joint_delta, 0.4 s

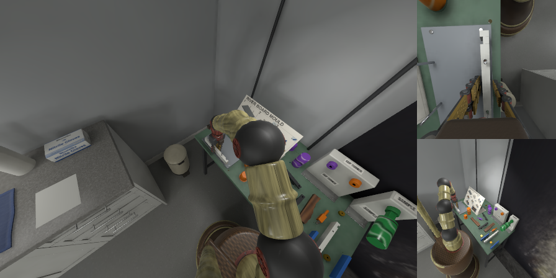R joints -54 32 25 81 0 42 155, 406 519 42, -1 -1 -100, -98 19 0, 32. Torso joints 245. Base. Camera 29 246 873, 41 37 -84, 67 -74 0

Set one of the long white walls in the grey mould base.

R500500500500500500500468 B500500500
